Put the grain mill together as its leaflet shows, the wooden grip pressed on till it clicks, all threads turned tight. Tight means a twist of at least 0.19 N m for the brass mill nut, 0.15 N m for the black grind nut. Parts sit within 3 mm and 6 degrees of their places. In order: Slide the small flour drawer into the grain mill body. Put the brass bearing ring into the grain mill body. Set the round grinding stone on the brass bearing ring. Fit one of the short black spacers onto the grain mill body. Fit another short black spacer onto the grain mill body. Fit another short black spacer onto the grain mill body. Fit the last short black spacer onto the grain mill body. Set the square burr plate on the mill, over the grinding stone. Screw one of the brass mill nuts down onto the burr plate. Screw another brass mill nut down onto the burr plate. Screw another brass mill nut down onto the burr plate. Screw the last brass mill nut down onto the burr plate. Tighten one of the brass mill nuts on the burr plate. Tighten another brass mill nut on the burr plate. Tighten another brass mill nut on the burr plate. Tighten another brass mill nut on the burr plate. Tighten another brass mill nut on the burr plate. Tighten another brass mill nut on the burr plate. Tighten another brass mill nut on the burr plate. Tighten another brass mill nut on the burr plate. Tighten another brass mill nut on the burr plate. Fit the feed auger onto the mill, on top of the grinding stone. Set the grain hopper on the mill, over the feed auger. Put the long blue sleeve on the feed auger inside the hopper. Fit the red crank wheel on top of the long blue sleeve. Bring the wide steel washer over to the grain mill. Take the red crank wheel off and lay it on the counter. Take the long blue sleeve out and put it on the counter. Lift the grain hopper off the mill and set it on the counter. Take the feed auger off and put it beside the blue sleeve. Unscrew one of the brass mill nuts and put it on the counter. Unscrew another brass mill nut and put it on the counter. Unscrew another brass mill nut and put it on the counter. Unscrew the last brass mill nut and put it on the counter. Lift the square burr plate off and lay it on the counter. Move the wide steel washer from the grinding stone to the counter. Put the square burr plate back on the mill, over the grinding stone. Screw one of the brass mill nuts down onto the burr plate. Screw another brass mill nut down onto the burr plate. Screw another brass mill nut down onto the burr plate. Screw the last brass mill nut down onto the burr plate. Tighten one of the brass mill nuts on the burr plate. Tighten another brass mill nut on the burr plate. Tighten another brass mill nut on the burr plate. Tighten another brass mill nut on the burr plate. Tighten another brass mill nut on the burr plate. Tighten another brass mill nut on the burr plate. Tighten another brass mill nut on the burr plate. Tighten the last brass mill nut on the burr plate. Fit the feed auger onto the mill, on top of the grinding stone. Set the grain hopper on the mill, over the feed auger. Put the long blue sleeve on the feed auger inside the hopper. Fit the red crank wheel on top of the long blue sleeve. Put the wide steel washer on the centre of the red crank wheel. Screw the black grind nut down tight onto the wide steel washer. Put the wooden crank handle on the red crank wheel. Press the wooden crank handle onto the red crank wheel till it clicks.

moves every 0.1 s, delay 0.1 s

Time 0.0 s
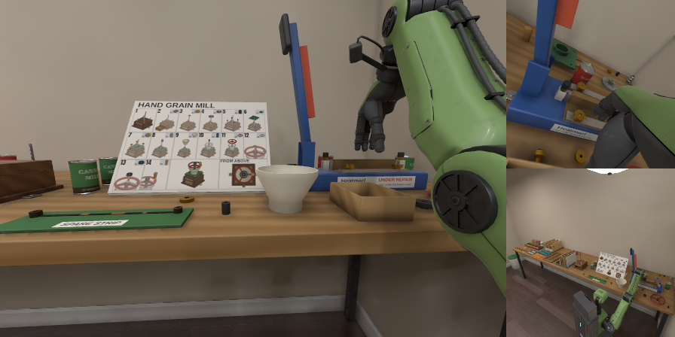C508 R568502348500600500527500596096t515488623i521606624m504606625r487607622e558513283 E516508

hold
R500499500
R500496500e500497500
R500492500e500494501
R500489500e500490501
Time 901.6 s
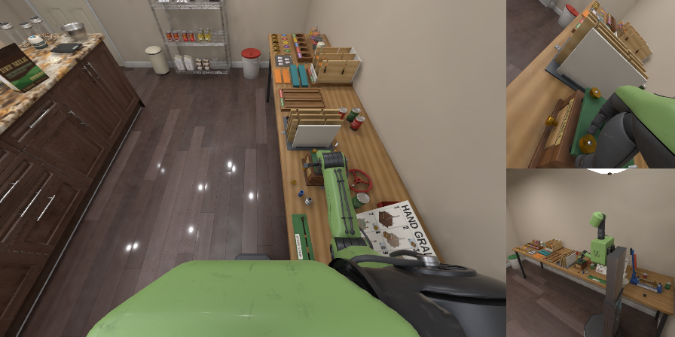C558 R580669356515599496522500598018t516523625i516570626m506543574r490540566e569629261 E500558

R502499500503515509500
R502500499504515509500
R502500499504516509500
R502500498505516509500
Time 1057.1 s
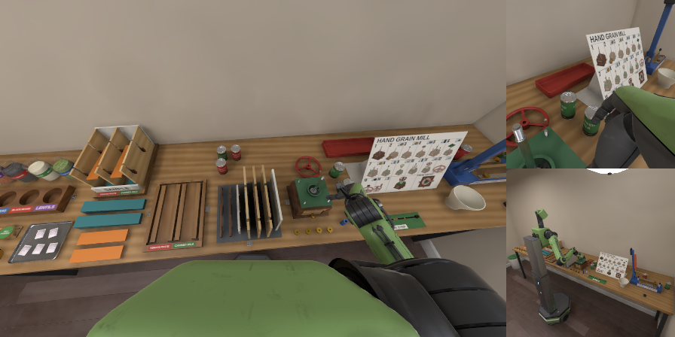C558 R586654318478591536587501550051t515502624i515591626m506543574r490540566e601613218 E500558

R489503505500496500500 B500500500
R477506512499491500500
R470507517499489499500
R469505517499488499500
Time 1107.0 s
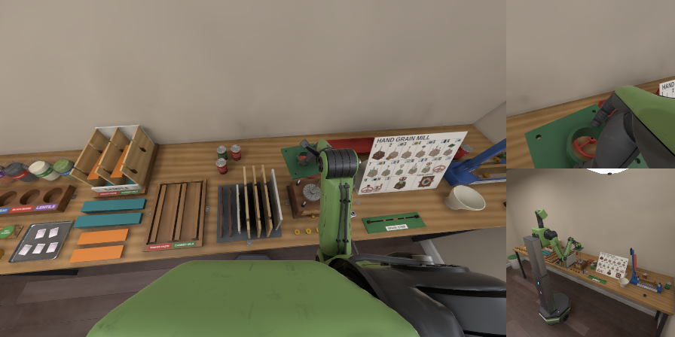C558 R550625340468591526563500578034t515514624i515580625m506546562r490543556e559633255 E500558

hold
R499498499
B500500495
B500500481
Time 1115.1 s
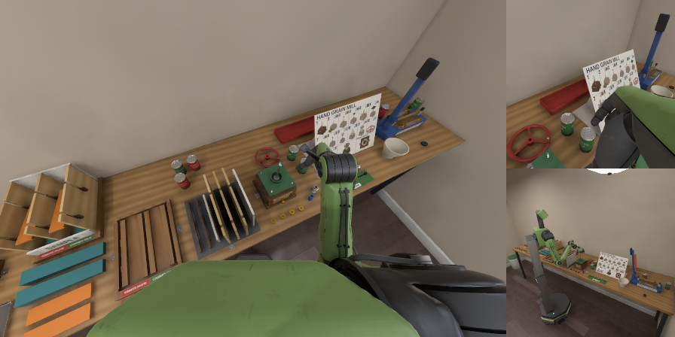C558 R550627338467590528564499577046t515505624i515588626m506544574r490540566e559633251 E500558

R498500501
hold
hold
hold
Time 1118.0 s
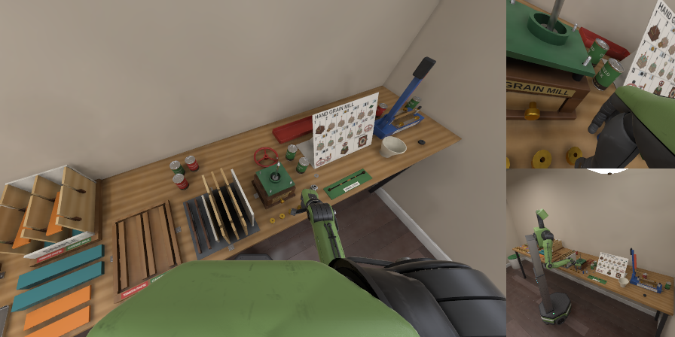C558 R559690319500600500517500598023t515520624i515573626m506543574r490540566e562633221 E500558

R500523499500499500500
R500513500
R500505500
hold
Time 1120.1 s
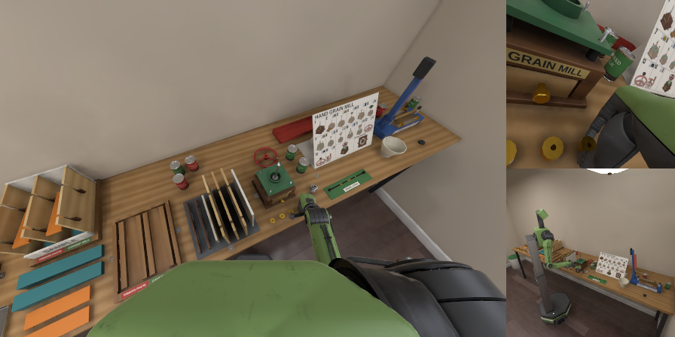C558 R559698318500600500516500599010t515528624i515562625m506544569r490540561e560633222 E500558

R500480501500501500500
R500466501r500501499
R500455501500502500500r500501500
R497451505500502500500
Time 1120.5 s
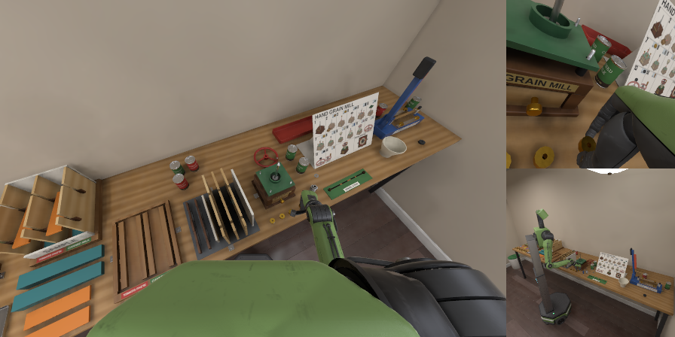C558 R560688318500600500518500598011t515527624i516563626m507544566r490541559e561633221 E500558

R492452513t501507499i500493498
R486457523499498500500t501508498i501492497r500500499
R480464531499494500500t501509498i501491497m500501499r500501498
R476470535500492500500t501511497i501490497m500501498
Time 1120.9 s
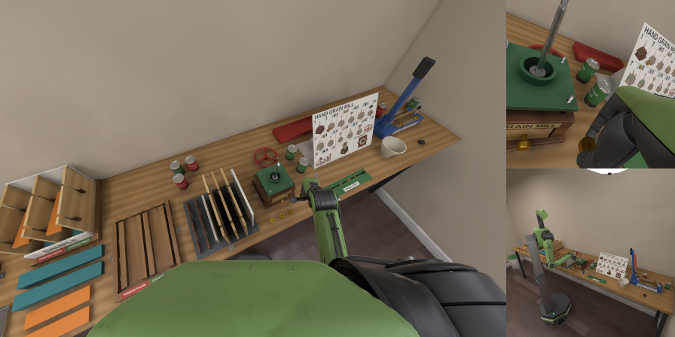C558 R555669325500600500517500599010t515527625i515562625m507544566r490542558e561634227 E500558

R475472533500492500500i501490497m500501498r500501498
R480481526500493500500t501509498i501492498m500500498
R487498516500495500500t501505499i501495499m500500499
R493508507500497500500m500500501r500499502
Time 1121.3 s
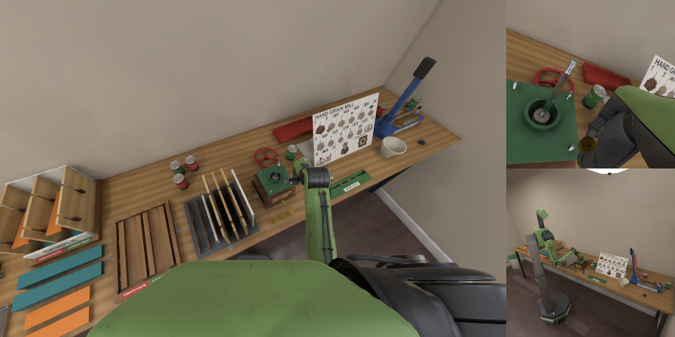C558 R547659337500600500506500600011t515528624i515562625m507545564r490543556e552635243 E500558

R497506502m500500502
Rm500499503r500499502
hold
hold
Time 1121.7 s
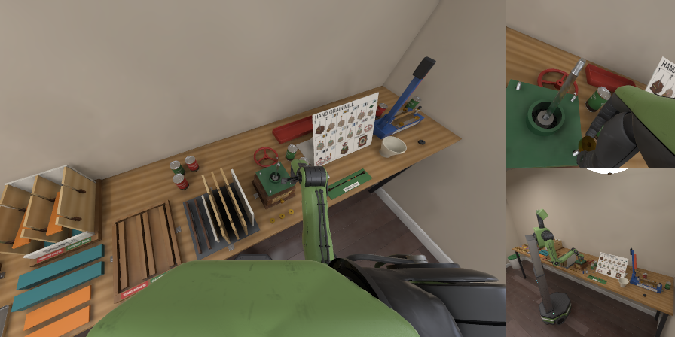C558 R545662338500600500505500600011t515528624i516563626m507544566r490542558e550635245 E500558

R499505501
R499510501
R499511500
R499510500501499500500
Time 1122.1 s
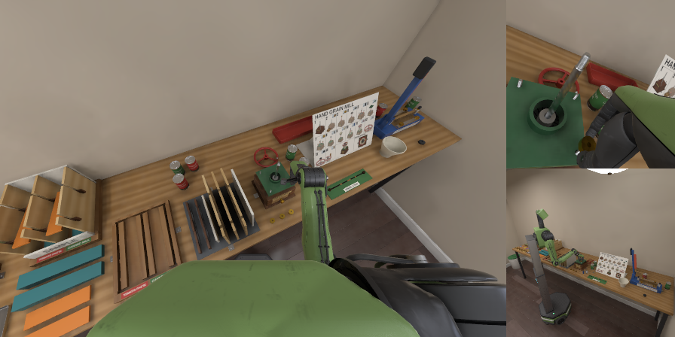C558 R545665339500600500504500600011t515528624i516563626m507544567r490542558e549635244 E500558

R499510500
R500509500500500500500
R500506500
hold
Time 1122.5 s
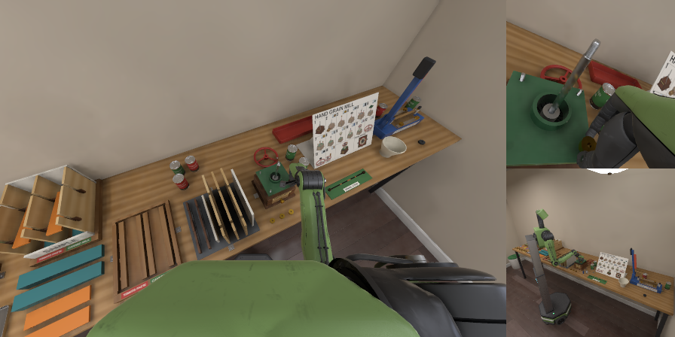C558 R545668339500600500504500600010t515528624i516563626m507544567r490542558e549635243 E500558

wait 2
Rt501503499i500497499
Rt500499500i500499500
R500501499t500498500i500502500
R501502498t500497500i500503500
R501502493t500496500i500504500
R501501489t500496500i500507500m500500502r500499502
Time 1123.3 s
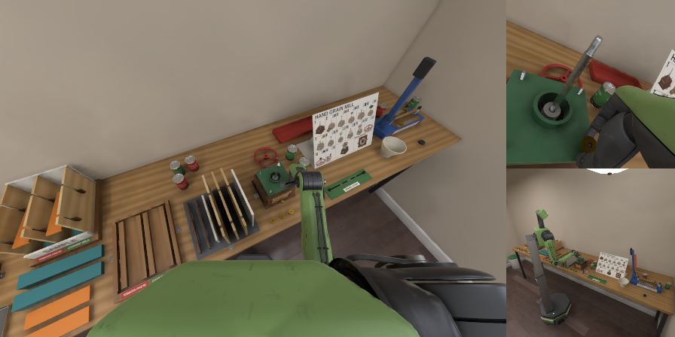C558 R545669338500600500504500600014t515525624i516564626m507544567r490542558e549635242 E500558

R505500489500502500500t500498500i500506499m500500504r500499504
R510501490500504500500m500500506r500499505
R509500489i500498499r500499505
R505500487500502500500t500501500i500495499m500500503
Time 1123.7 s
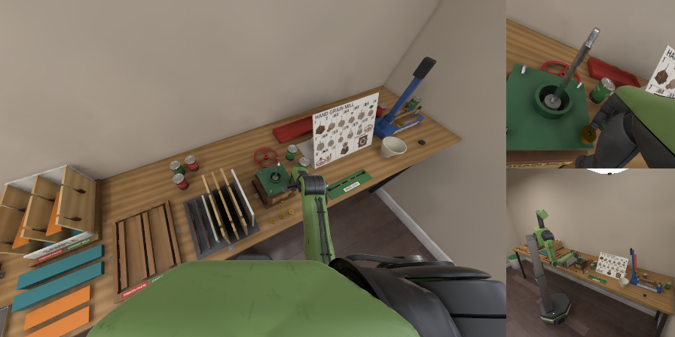C558 R548669334500600500507500600023t515522624i515576625m507544571r490541562e551635238 E500558

R499500486500500500500i500494500r500500502
R493500487500498500500i501493500
R488500491499496500500i501492500m499500501
R483500496499495500500i502490499
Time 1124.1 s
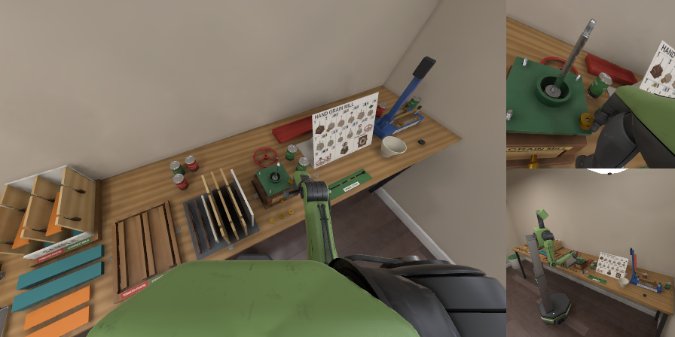C558 R548669329500600501507499600022t515523624i513576626m507543573r490540566e551635232 E500558

R480500503500494500500i502492499
R481501509500494500500i501499500
R488501514i500503501
R497500515i500504501
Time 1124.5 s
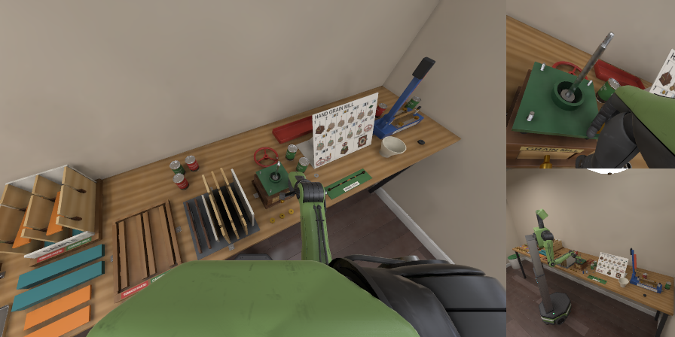C558 R543669330500600500501500600016t515523624i516565624m506543574r490540566e548636234 E500558

R505500512500501500500i499504501
R509499509500503500500i499504500
R512499506500505500500i498505500
R516500502500505500500
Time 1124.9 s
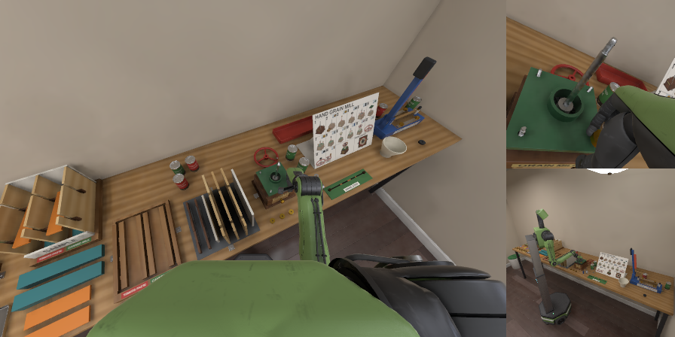C558 R543669334500600500501500600018t515523624i517569625m506544574r490540566e548636239 E500558

R518501495500505500500i498500500
R514500489500504500500
R506500485i499496500
R499500485i500494500
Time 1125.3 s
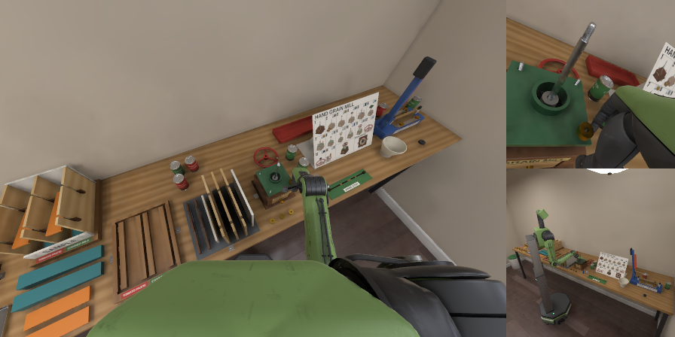C558 R548669333500600500508500600021t515523624i514575626m506543574r490540566e551635237 E500558

R493500489500498500500
R489500492500496500500i501492499
R484500496500495500500i502490499
R478500502500494500500i502491499
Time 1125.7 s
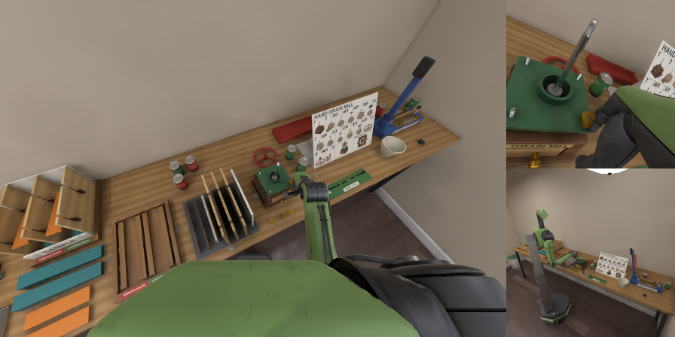C558 R547669329500600500506500600021t515523624i514575626m506543574r490540566e551635233 E500558

R480500509500494500500
R487501514i500503500
R498501514i500504500
R505500512500501500500i499505500
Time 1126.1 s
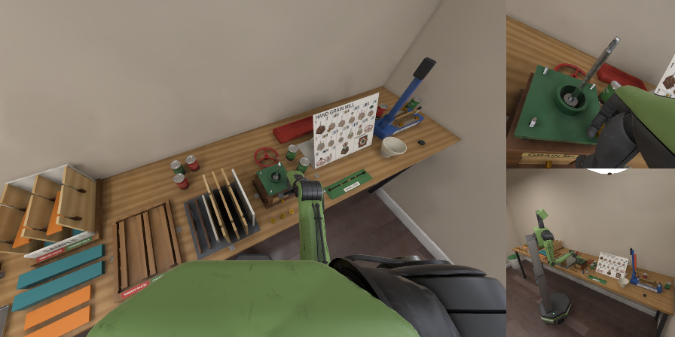C558 R542669331500600500500500600017t515523624i516566625m506544574r490540566e547636236 E500558

R509499509500503500500i499504501
R512499506500504500500i498505501
R517500501500505499500i498504501
R518500495500505500500
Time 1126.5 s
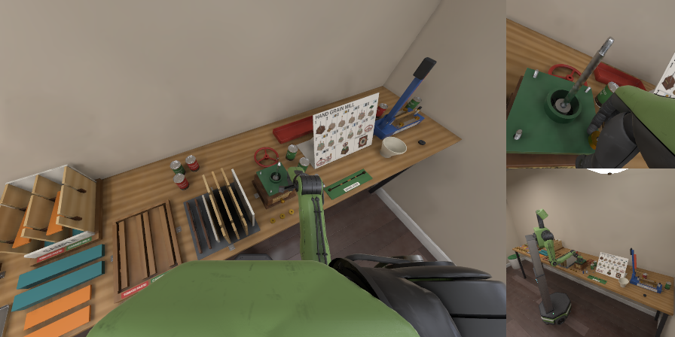C558 R544669335500600500503500600020t515523624i516572626m506544574r490540566e549636239 E500558

R514500489500504500500i499497499
R506500486i499495499
R498500486i500495499
R493499488500498500500i500495499
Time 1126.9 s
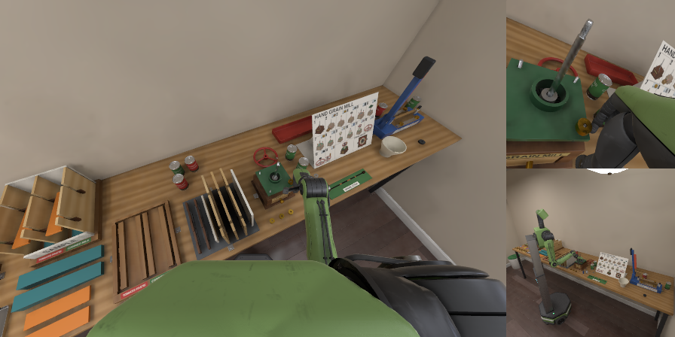C558 R548669332500600500508500600021t515523624i514574626m506544574r490540566e552635236 E500558

R488500492500496500500
R483500496500495500500i501492499
R480500502500494500500i501496500
R481500509500495500500
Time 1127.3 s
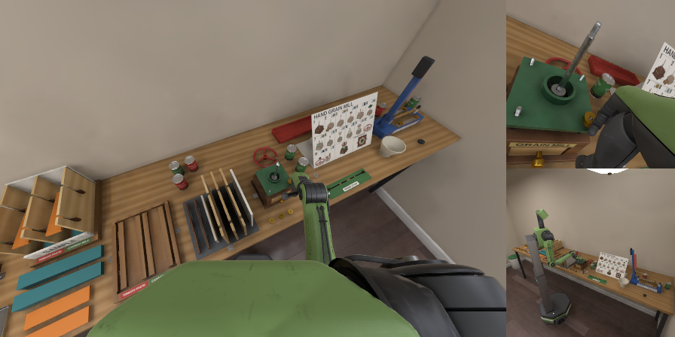C558 R545669328500600500504500600017t515523624i515567624m506543574r490540566e549635233 E500558

R489501514500496500500i500503501
R498501515i500503501
R505500512500501500500i500503500
R509499509500503500500i499504500
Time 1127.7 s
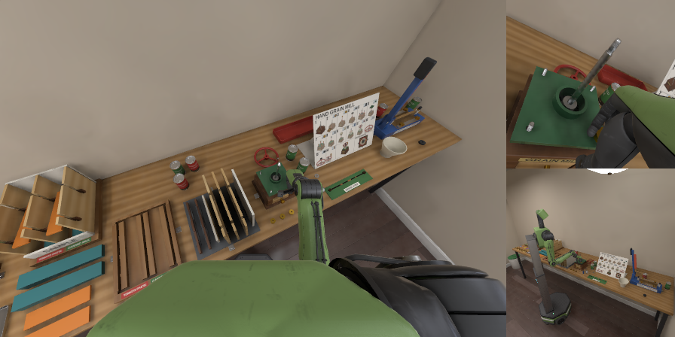C558 R542669333500600500499500600017t515523624i516567625m506543574r490540566e547636237 E500558

R512499505500505500500
R516500501500506500500i498503500
R517500495500505500500
R514500489500504500500i499497500
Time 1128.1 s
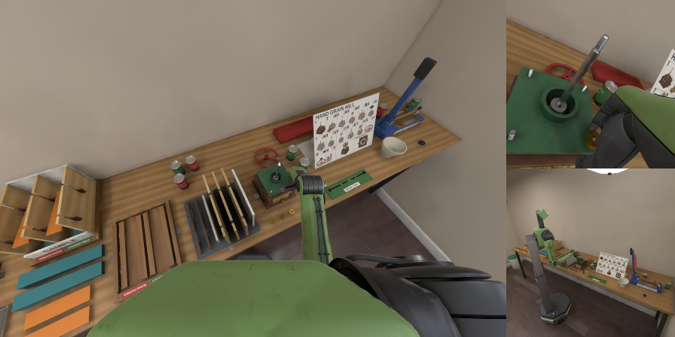C558 R546669335500600500505500600021t515523624i515575626m506544574r490540566e550636239 E500558

R506500486i499495500
R499500485i500494500
R493500488500498500500i500494500
R489500491500496500500i501492499
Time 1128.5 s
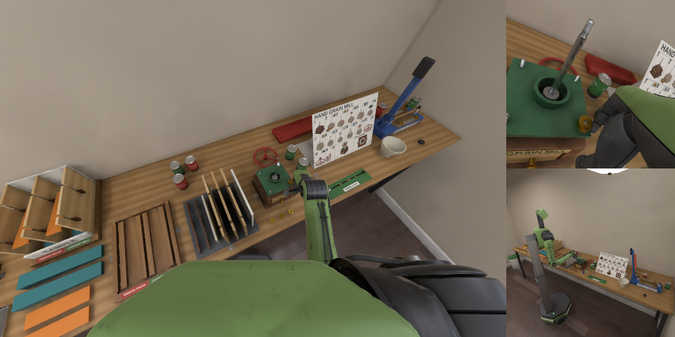C558 R548669330500600500508500600022t515523624i513576626m506543574r490540566e552635233 E500558

R484500497500494500500i502490499
R479500502500494500500i501493499
R482500509499495500500
R489501513499496500500i500503500
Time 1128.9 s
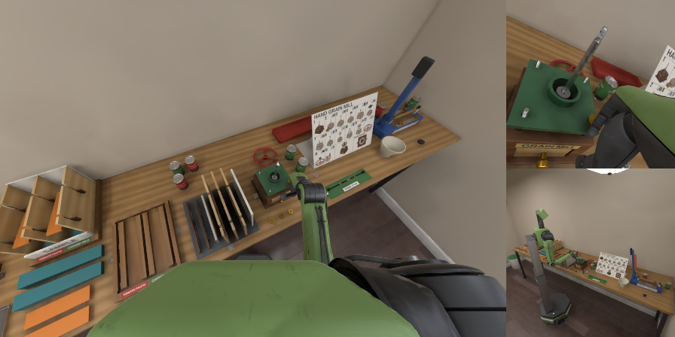C558 R544669329500600501502499600016t515523624i515565625m506543574r490540566e548636233 E500558

R498501514500499500500i500504500
R505500512i500505501
R509499509500503500500
R513499507500505500500i498506501
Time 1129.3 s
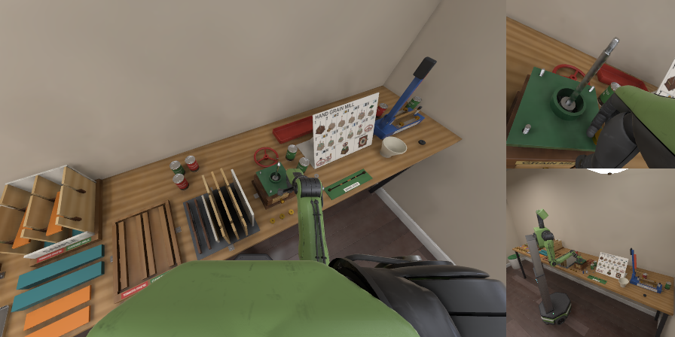C558 R542669334500600500500500600017t515523624i517567625m506544574r490540566e547636239 E500558

R517500502500505500500i498505500
R518501495500505500500i498501500
R514501488500504500500i498498500
R506499486i499496500
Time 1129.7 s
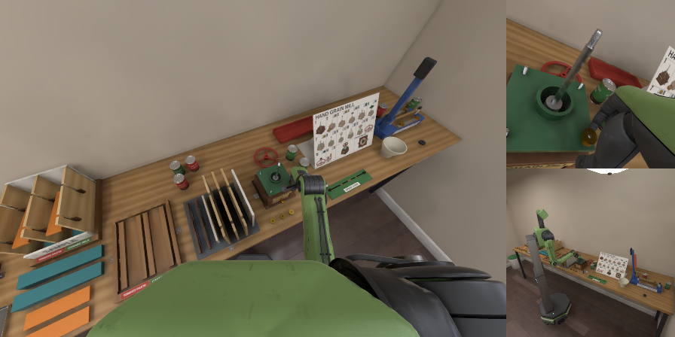C558 R547669334500600500506500600021t515523624i515575626m506544574r490540566e551635238 E500558

R498499486500500500500i500495499
R493500489500498500500i500495499
R489501492500496500500i501493499
R483500496500495500500i501492499
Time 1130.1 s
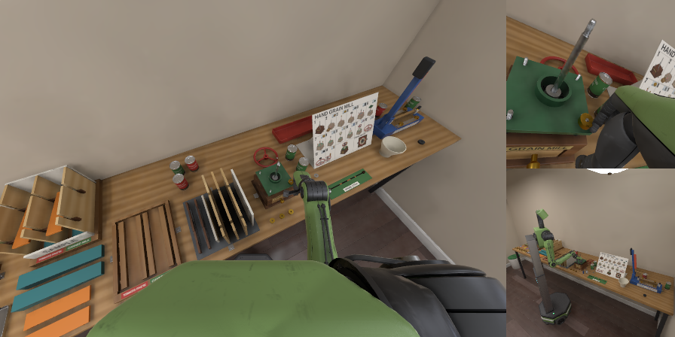C558 R548669329500600500508500600022t515523624i513576626m506543574r490540566e552635233 E500558

R479500502500494500500i501494499
R481500509500494500500
R489501514i500503501
R499500514i500503501
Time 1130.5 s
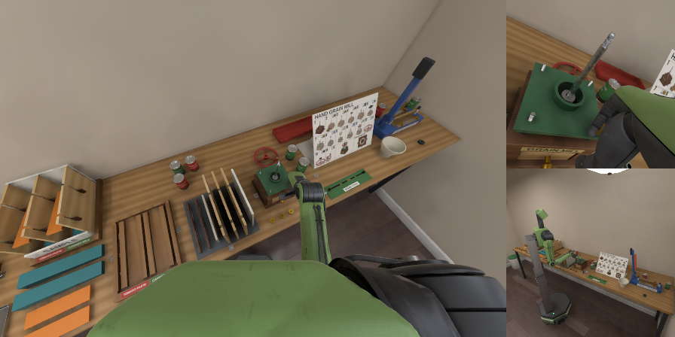C558 R543669330500600501501499600017t515523624i515566624m506543574r490540566e548636234 E500558

R505500512500501500500i500503501
R508500510500503500500i499504501
R507500506i498505501
R505500503i498505500
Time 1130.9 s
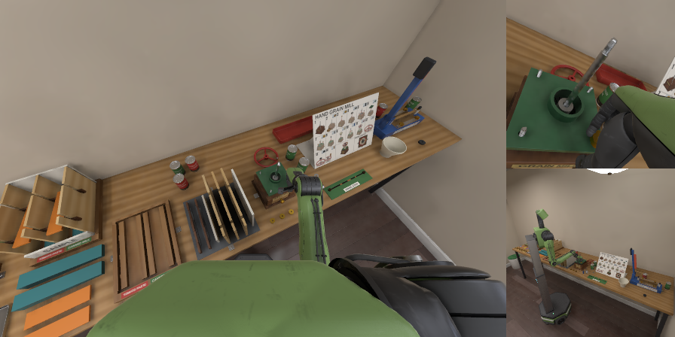C558 R543669335500600500502500600018t515523624i516569626m506544574r490540566e548636239 E500558

R504500500
R503500499
R502500499i499499500
R506500499500502500500i499497500
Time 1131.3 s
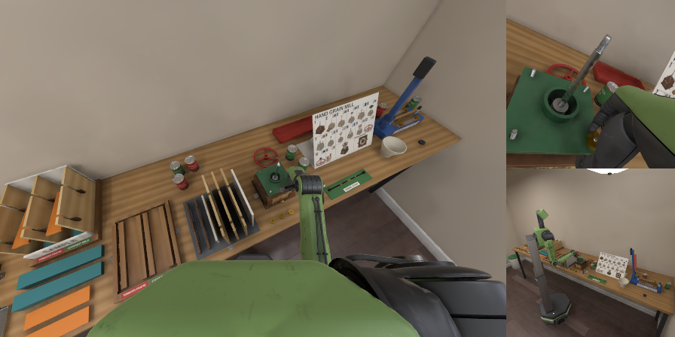C558 R543669335500600500502500600021t515523624i515574626m506544574r490540566e548636239 E500558

R511500498500504500500
R513500494500505500500i500495499
R512500490500504500500i500494499
R506500486i500492499
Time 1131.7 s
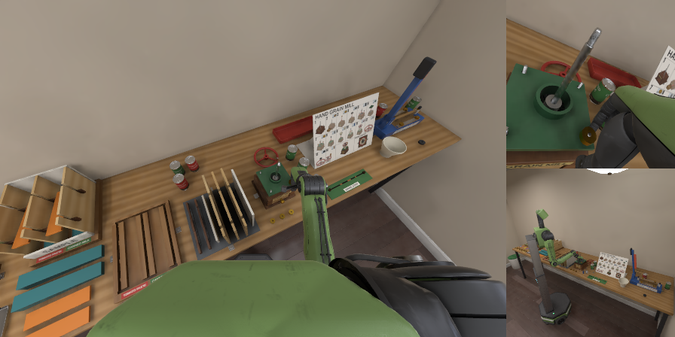C558 R548669334500600500507500600021t515523624i514575626m506544574r490540566e552635237 E500558

R499499485
R492499488500498500500i501493499
R488500492500496500500
R485500498500495500500i501495499
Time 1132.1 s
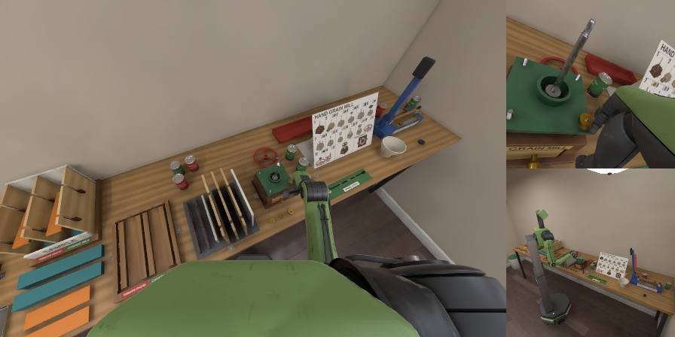C558 R547669329500600500507500600018t515523624i515569625m506543574r490540566e551635233 E500558

R483501503500494500500
R486501509499495500500i500502501
R491500512499497500500i500504501
R498500514500499500500i500505501
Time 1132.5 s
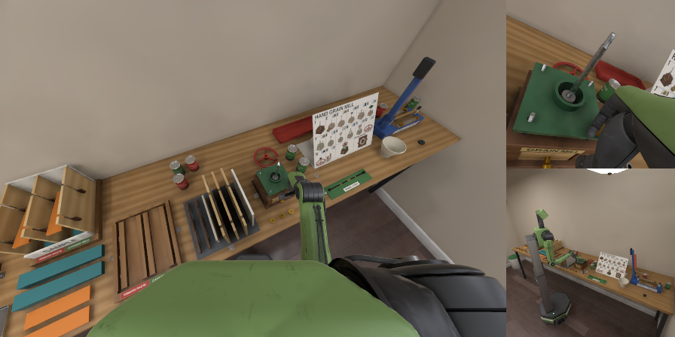C558 R543669330500600500500500600016t515523624i516565624m506543574r490540566e547636234 E500558

R503500513500501500500i499506501
R509500510500503500500i498508501
R513500507500505500500i498507501
R517501501500505500500i498505501
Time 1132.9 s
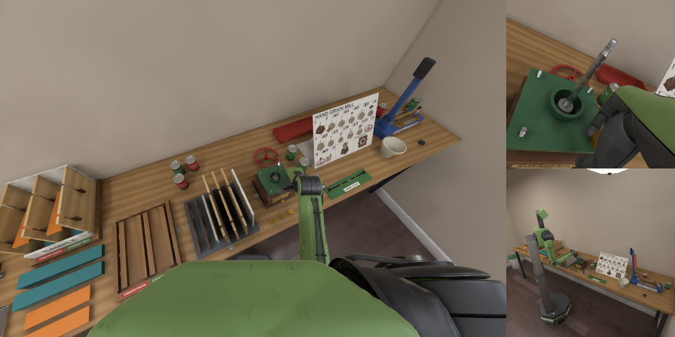C558 R543669334500600500501500600018t515523624i516569625m506544574r490540566e548636239 E500558

R517500495500505500500i498501500
R512500489500504500500i499498500
R505500486i499496499
R498500487500500500500i500496499
